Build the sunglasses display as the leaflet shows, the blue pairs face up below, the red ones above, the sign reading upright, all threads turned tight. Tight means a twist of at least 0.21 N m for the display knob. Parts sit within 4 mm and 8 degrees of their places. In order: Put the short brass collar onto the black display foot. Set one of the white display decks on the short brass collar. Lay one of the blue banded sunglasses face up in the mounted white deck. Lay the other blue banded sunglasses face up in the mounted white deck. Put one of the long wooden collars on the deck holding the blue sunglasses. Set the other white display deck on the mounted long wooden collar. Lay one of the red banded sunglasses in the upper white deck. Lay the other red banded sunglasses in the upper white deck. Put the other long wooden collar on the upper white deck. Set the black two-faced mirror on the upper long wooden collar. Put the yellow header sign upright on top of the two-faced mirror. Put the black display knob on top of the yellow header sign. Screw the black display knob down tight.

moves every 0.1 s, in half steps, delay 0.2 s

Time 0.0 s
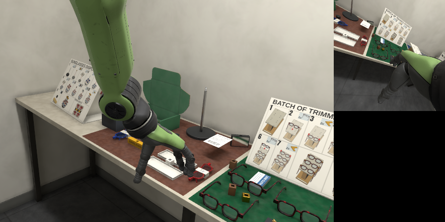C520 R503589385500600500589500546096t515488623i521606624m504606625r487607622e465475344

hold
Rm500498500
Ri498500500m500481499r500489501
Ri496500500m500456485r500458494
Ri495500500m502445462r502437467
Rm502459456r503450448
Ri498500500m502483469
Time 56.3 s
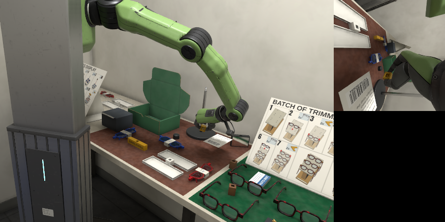C520 R548616517509574567405487527009t515529624i515563625m506545563r490543556e525526479

B499500464
B499500483
R501500504
hold
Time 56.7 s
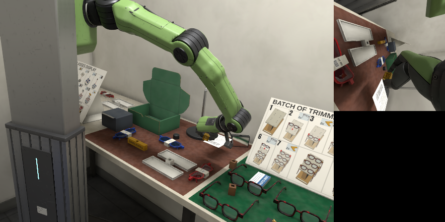C520 R548616497518574565409487540009t515529624i515563625m506545563r490543556e519526461

hold
hold
hold
R476500519500500511500
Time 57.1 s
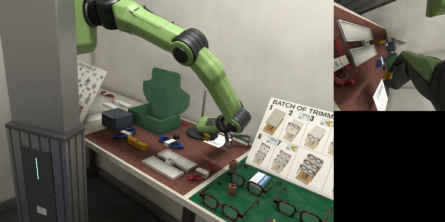C520 R548616497518574565409487540009t515529624i515563625m506545563r490543556e519526460

R451502542500502525500
R439510563492510533500
R435518577483518536500
R441522583477526536500
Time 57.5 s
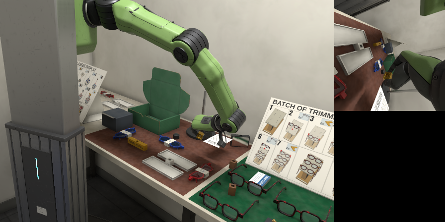C520 R539618505508577563414474543009t515529624i515563625m506545563r490543556e519526460

R450522582472532532500
R459520579471534528500
R466516573472538526500
R472514568472540524500
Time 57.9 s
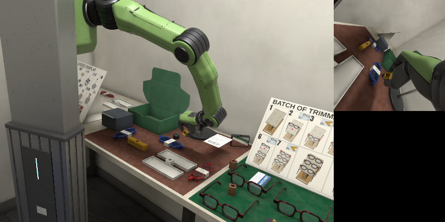C520 R528622521500588548431466564009t515529624i515563625m506545563r490543556e520525461

R477508564474542520500
R483502560476544519500
R486498557479548518500
R490494554481548517500
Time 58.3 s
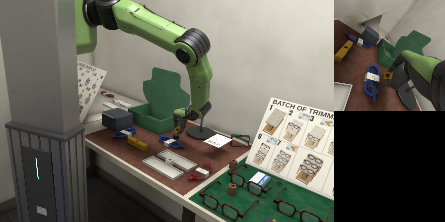C520 R522625535496596529460472587009t515529624i515563625m506545563r490543556e521526463

R493488550483550517500
R497484545486550516500
R498482542489550513500
R501478539492552512500
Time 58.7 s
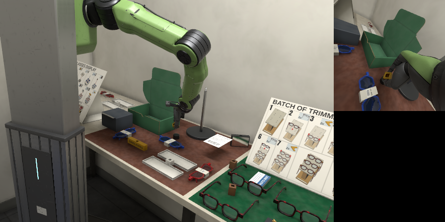C520 R519623546492598517499483598009t515529624i515563625m506545563r490543556e522527465

R504474536495554513500
R508472531498554512500
R510470527500552511500
R512466526503552510500
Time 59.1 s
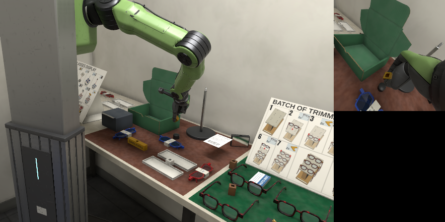C520 R520618554488598516539490592009t515529624i515563625m506545563r490543556e522528466

R514464522506554508500
R516462516507554509500
R517460512510552508500
R519460511513552507500
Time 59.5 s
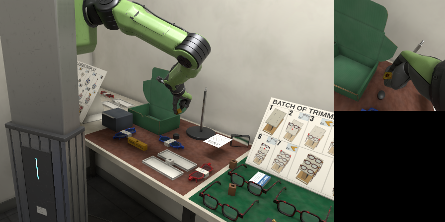C520 R523611559488597523573493568009t515529624i515563625m506545563r490543556e522529467

R521458507515552505500
R522456504515552505500
R523456502518552504500
R523456500520550503500
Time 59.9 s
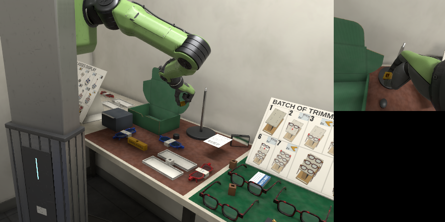C520 R528600562496593537595492529009t515529624i515563625m506545563r490543556e523531469

R525458496520550503500
R525456494523548502500
R524456492525548502500
R527458490525548500500
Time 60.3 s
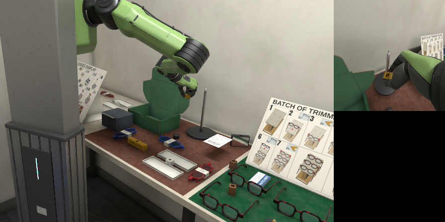C520 R534590561511585551599493490009t515529624i515563625m506545563r490543556e523534470

R527458490527548501500
R527460490528546499500
R525464490528542499500
R522470491526536499500
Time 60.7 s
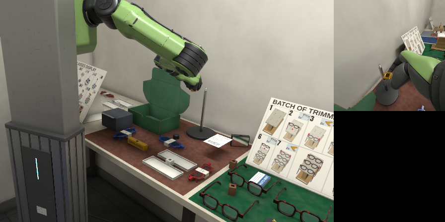C520 R539582560528576559591499458009t515529624i515563625m506545563r490543556e522537472

R518476491520528498500
R510488495511516500500
R503496499
hold
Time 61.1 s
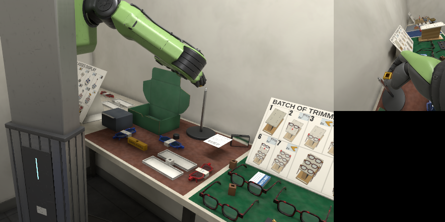C520 R545576558544565563578508437009t515529624i515563625m506545563r490543556e521541474

hold
R514500515
R528502529
R532504535t502519494i503482494r500501500
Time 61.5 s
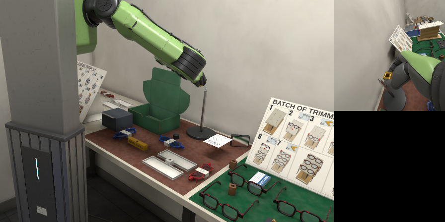C520 R546576559544565562577508437009t514529624i515563625m506545563r490543556e521542475

R529506532499500502500
R524506523
R517506517502498501500
R511506510
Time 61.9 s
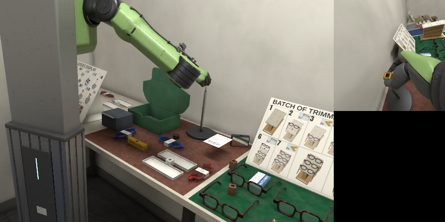C520 R552577565543566562577509437009t514530624i515563625m506545563r490543556e518549479

R506504506
R503502503500500500500
R499500502
hold
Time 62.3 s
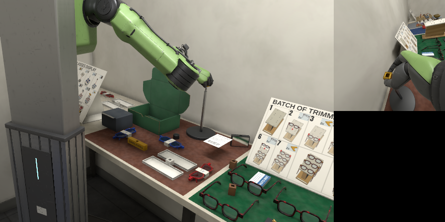C520 R554579568542565563578510438009t514530624i515563625m506545563r490543556e517552481

R498498499
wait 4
R498502499
R500504500
R499504502e499510502
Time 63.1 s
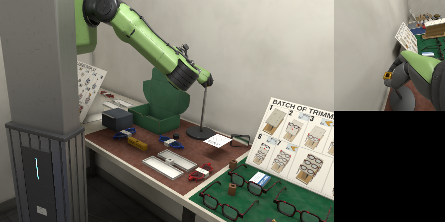C520 R554578568542565563578510438009t514530624i515563625m506545563r490543556e518552481

R497506501
R497506501
R500506500e500508500
R500508500e499512502
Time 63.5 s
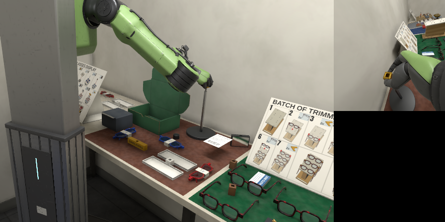C520 R554580568542565563578510438009t514530624i515563625m506545563r490543556e517553481

R498508499e499512502
R500508500e500510500
R500508500e500510500
R498508499e499510502
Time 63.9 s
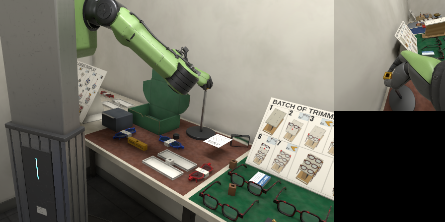C520 R554582568542565563578510438009t514530624i515563625m506545563r490543556e518555481

R497508501t503518494e497510501
R500510500e497510501
R500510500e498508499
R500508500e500510500
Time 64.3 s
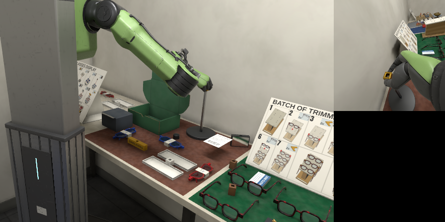C520 R554584568542565563578510438009t515530623i515563625m506545563r490543556e518557481

R500508500e497508501
R500508500e499508502
R500506500
R500506500
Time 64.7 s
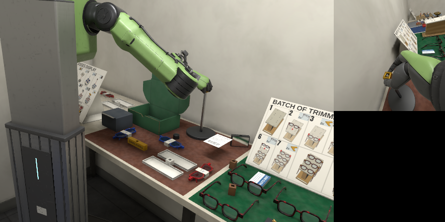C520 R554586568542565563578510438009t515530624i515563625m506545563r490543556e518559481

hold
R500504500
Re499506502
hold
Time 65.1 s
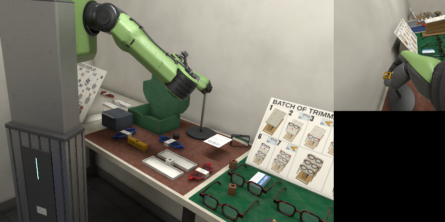C520 R554587568542565563578510438009t515530624i515563625m506545563r490543556e517560481

hold
hold
hold
R500506500
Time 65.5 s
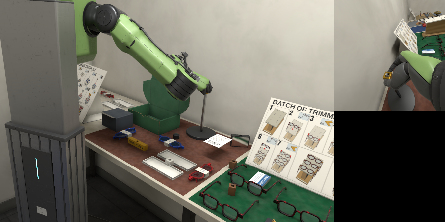C520 R554587568542565563578510438009t515530624i515563625m506545563r490543556e517560481

R500514500e500514500
R500526500e499528502
R502536501e499540502
R502544501e497544501
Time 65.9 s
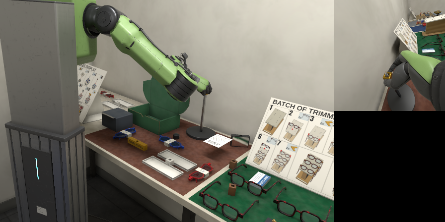C520 R554590568542565563578510438009t515529624i515563625m506545563r490543556e518563481

R500552500e496548499
R500558500e496548499
R500554500e496548499
R499548502e497546501
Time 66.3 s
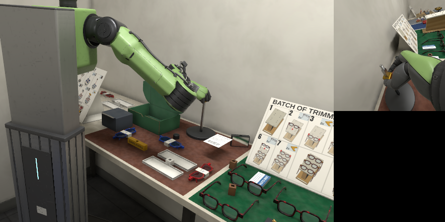C520 R554599568542566563578510438010t515529624i515562625m506545563r490543556e517571480

R499544502e499546502
R499546502e497546501
R499548502e498546499
R500546500e498546499
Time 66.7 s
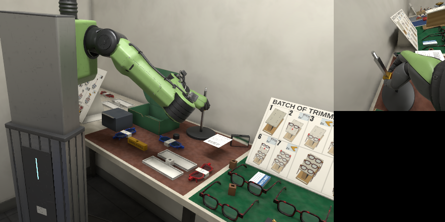C520 R554611568541566563578510438010t515529624i515562625m506545563r490543556e517583480

R500548500e498546499
R499546502e497546501
R499546502e497546501
R499546502e499544502
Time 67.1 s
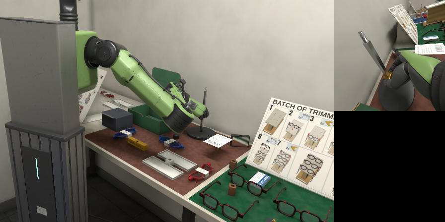C520 R554621568541566563578510438010t515529624i515562625m506545563r490543556e517593480

R499546502e498546499
R500546500e498546499
R500546500e500544500
R499542502e499544502
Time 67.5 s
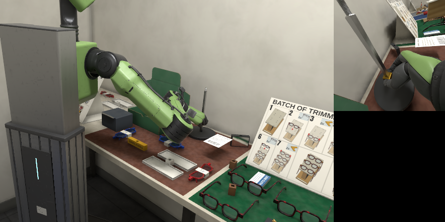C520 R554630568541566563578510438010t515529624i515562625m506545563r490543556e517601480

R499532502e502542505
R499520502e499526502
hold
hold
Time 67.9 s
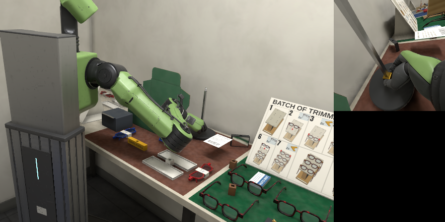C520 R554638568542565563578510438010t515529624i515562625m506545563r490543556e518612481

hold
hold
R500502500t501515496i502486496
Rt500506499i501495499
Rt500499500i500501500
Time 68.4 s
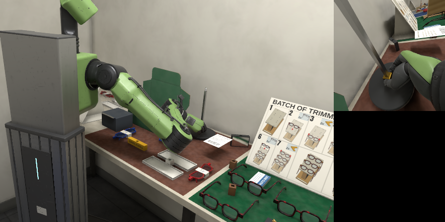C520 R554638568542565563578510438010t515529624i515562625m506545563r490543556e517612481

Rt500498500i500502500
Rt501497500i500503500
Rt500497500i500504500
Rt500494500i500507500m500499504r500498504
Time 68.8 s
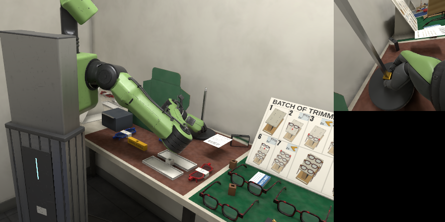C520 R554638568542565563578510438013t515526624i515565625m506545563r490543556e518612481

Rt500496500m500499507r500499505
Rm500499507r500499505
Rm500500506r500499505
Rm500500504r500499505
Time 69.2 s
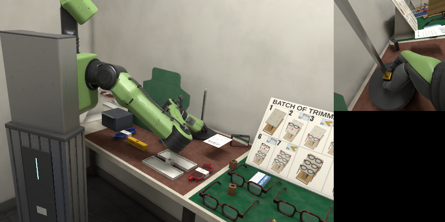C520 R554638568542565563578510438021t515521624i515572625m506543569r490542560e517612481

Rr500499504
Rm500500502
hold
hold
Rt500504501i500495500
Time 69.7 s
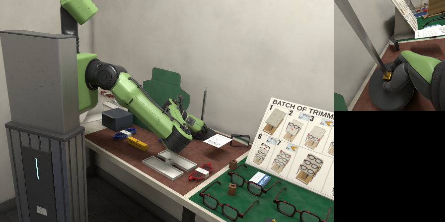C520 R554638568542565563578510438021t515521624i515572625m506543574r490541566e517612481

hold
Rt500504500i500495500
Rt500506500i500495500
Ri500495500
Rt500505500i500495500
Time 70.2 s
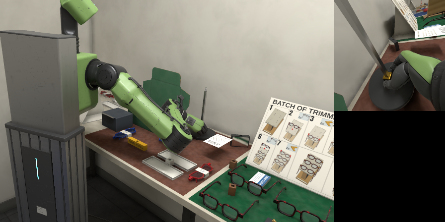C520 R554638568542565563578510438015t515525625i515567626m506543574r490541566e517612481

Rt500501500i500498500
Rt501511497i502489497m500500499r500500499
Rt502523492i504478491m500500497r500500497
Rt503532487i505470486
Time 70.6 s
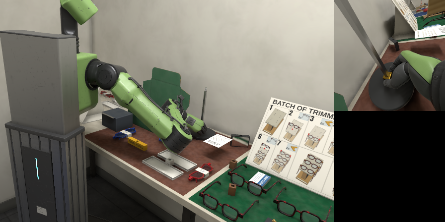C520 R554638568542565563578510438011t515528625i515564626m506543574r490541566e517612481

Rm500500497r500500497
Ri504471487m500500497r500500497
Rm500500497
Rt504531487m500500497r500500497
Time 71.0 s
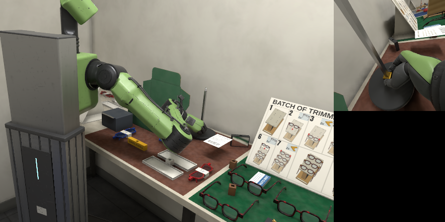C520 R554638568542565563578510438008t515530624i516562625m507543570r490541561e517612481

hold
R503500499m500500497r500501497
R504500495501500498500
R507500492503500497500m500500497r500501498
R510500491
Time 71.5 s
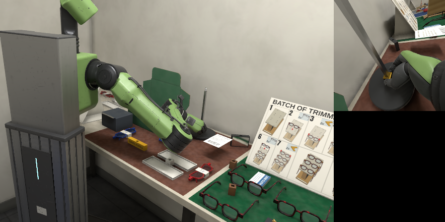C520 R554638568542565563578510438008t514529624i516562625m507543566r490541558e518612481

R510502491503502499500t505533487i505474488m500501498r500501499
R510502489503502499500
R511502487503502497500i504476489m500501499
R514502486
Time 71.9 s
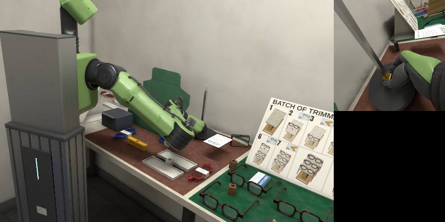C520 R555638567543563565578510438010t515526625i516559625m507544564r490542556e519608479

R511502487501502496500
R513500488
R514502486503502497500i501479490
R514502486
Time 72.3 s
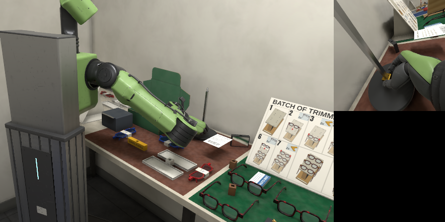C520 R557638565544561566578510438012t516524625i519557624m507545563r490543556e522603477

R511502487501502498500
Rt506538486i504482491
hold
hold
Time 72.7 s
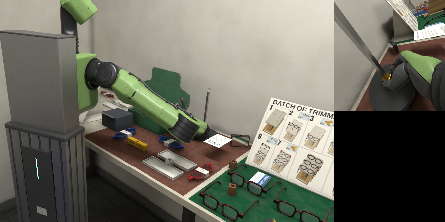C520 R558638564545559567578510439012t514523625i516556624m507545563r490543556e523599476

hold
hold
hold
hold
